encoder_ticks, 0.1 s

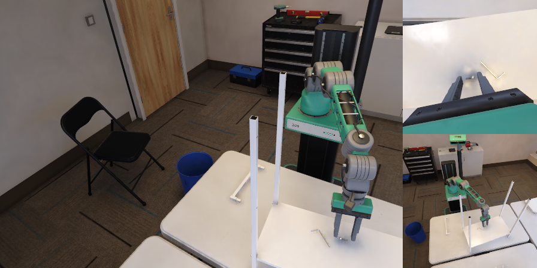R joints -28 56 10 43 5 59 8, 691 308 160, 20 5 -98, 25 -97 0, 42. Torso joints 541. Camera 1398 333 1050, -63 -52 -58, -57 82 -11
1734,2686,2165,2541,2109,2714,2144,42,541

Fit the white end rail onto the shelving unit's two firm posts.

1746,2529,2230,2687,2114,2640,2142,50,541
